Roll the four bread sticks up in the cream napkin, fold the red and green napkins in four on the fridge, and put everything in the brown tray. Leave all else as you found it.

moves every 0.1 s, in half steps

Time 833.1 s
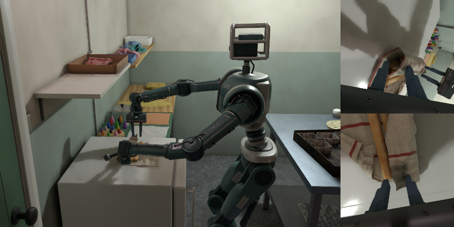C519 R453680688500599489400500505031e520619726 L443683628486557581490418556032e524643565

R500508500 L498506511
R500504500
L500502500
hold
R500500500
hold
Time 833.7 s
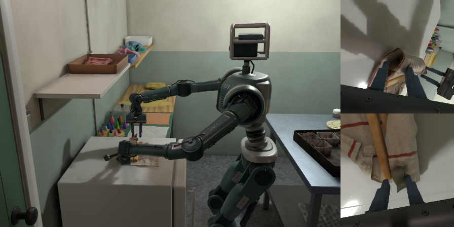C519 R452681688500599489400500505031e520620726 L443683629486557581490418556032e523643566

R500500500500500500497 L500500500500500500496
R497500501
R497500501500500500496 L500500500500500500493
R496500500 L499500502
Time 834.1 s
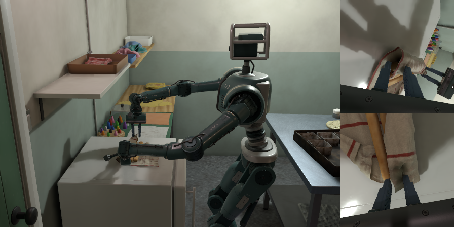C519 R452681688500599489400500505023e520620725 L443683629486557581490418556025e523643566

R496500500500500500497 L499500502500500500496
hold
R497500501500500500496 L500498500500500500496
R496500500
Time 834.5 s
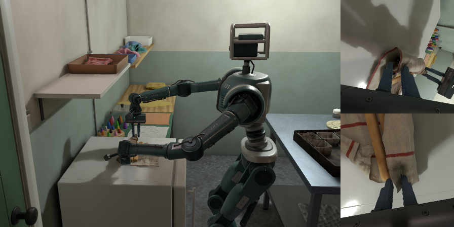C519 R451680688500599489400500505017e520620724 L443683630486557581490418556017e523643566

R496500500500500500496 L499500502500500500497
R496500500
R496500500500500500497 L501500503500500500496
hold
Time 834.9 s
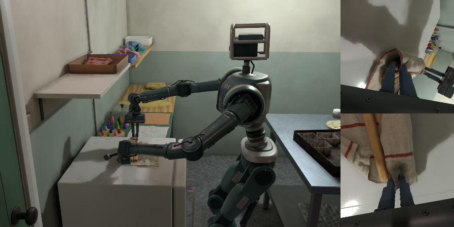C519 R450680688500599489400500505010e520619722 L443683630486557581490418556010e523643566

R497500501500500500497 L500500500500500500497
R496500500
R496500500500500500497 L499500502500500500497
R496500500
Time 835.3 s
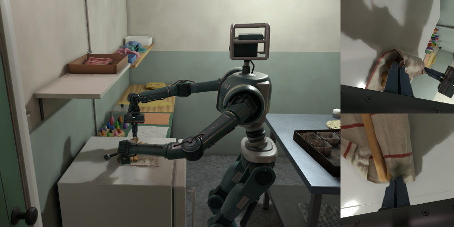C519 R450680688500599489400500505002e520619720 L443683630486557581490418556002e523643567

hold
R496500500
L499498502
R497500501
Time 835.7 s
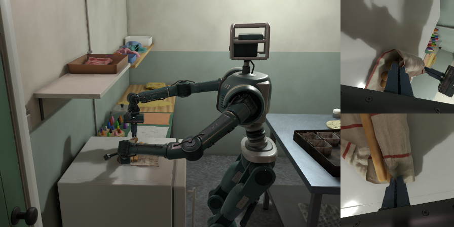C519 R449680688500599489400500505002e520619719 L443683630486557581490418556002e523643567

hold
hold
hold
R502498501 L503496499
